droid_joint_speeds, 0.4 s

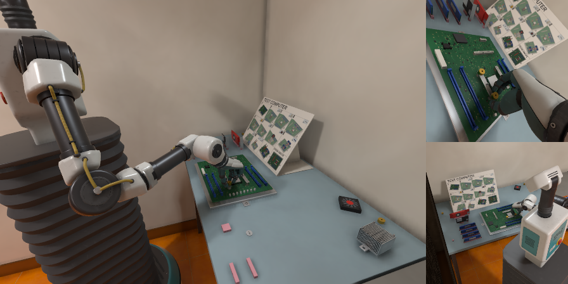R joints -9 34 108 31 -57 3, 419 -370 57, 3 0 -100, 99 13 3, 20, tips 15 29 125, 24 64 125, 6 65 126, -10 40 65, -22 40 57. Torso joints 424. Base. Camera -21 -825 510, 58 71 -41, 76 -65 -6

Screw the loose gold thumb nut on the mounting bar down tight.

[0.47, 0.23, -0.53, 1.44, -0.60, -2.09, 0.79, 0.000, 0.000, 0.000, 0.000, 0.000, 0.000, 0.000, 0.000, 0.000, 0.000, -0.001, 0.003, 0.001, -0.003, 0.003, 0.000, 0.000, 0.000, 0.000]
